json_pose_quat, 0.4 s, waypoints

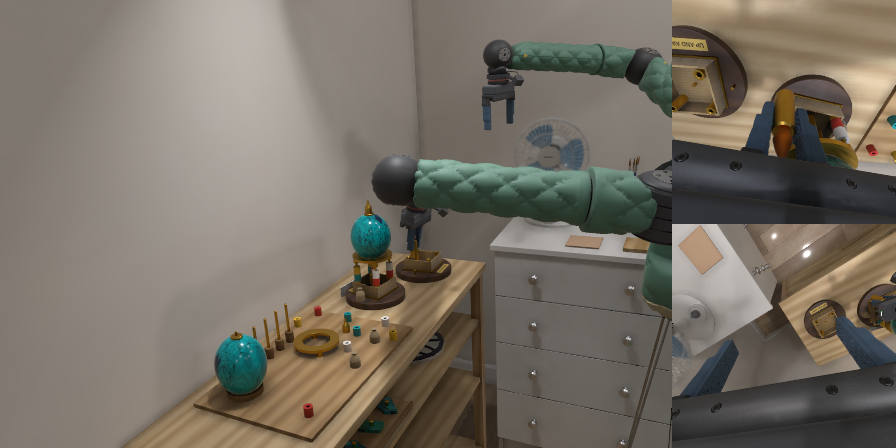R 727 -143 1328, 0 0 -100, 0 100 0, 110. L 845 156 988, 16 3 -99, -16 99 0, 23. Base. Camera -373 1497 1644, 73 -62 -30, -67 -74 -9
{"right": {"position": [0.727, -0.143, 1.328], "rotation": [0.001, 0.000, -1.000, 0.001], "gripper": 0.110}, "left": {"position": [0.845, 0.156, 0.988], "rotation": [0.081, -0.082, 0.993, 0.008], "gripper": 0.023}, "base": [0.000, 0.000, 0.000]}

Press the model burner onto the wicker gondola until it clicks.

{"right": {"position": [0.727, -0.145, 1.328]}, "left": {"position": [0.922, 0.030, 0.948], "rotation": [0.084, -0.081, 0.993, 0.006], "gripper": 0.000}}
